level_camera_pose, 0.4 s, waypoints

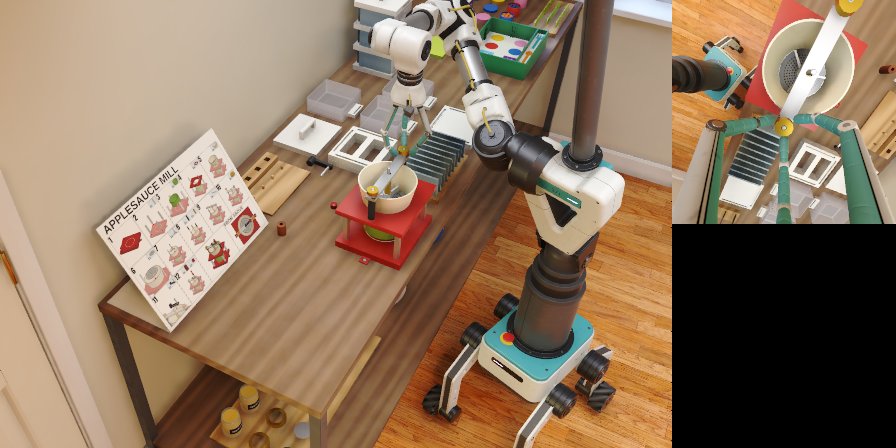R 176 1118 1457, 0 100 0, -84 0 55, 33, tips 0 -22 199, 20 12 200, -20 11 200. Base. Camera 2119, 0 69 73, 100 0 0
R544779614500600500416500555033t500500500i500500500m500500500 B500500500

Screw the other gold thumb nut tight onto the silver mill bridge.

R544780614500600501415500447011t500505500i495497500m505497500 B499500500
